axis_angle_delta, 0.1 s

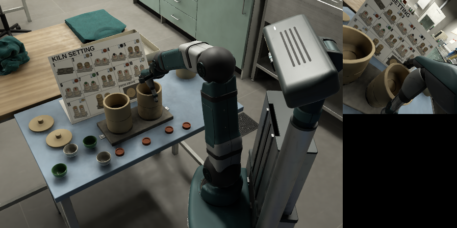R 350 -425 144, 0 0 -100, 54 -84 0, 96, tips 15 -21 119, 21 117 117, 4 113 122. Base. Camera 156 680 1006, 7 -75 -66, -100 -9 0

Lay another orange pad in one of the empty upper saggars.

position: 0.0 0.0 0.1; thumb: 0.0 0.1 -0.1; index: 0.0 -0.4 0.3; middle: 0.0 0.1 -0.1
